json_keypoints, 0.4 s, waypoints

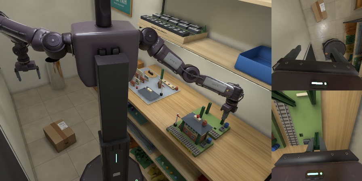R -148 -745 86, 0 -1 -100, 31 -95 1, 15. L 436 461 208, 0 0 -100, 0 -100 0, 110. Base. Camera -814 142 941, 76 -28 -59, -31 -95 5
{"right": {"points": [-148.2, -744.5, 206.1, -153.8, -728.6, 86.0, -142.7, -762.3, 86.2]}, "left": {"points": [436.2, 461.1, 328.3, 435.9, 396.1, 208.4, 436.0, 526.1, 208.3]}, "base": [0.0, 0.0, 0.000]}

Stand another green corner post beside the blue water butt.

{"right": {"points": [-148.7, -744.6, 205.2, -157.7, -717.0, 85.3, -139.7, -771.6, 85.1]}, "left": {"points": [436.1, 461.0, 328.4, 435.9, 395.9, 208.5, 436.0, 525.9, 208.4]}, "base": [-0.2, -0.2, 0.000]}
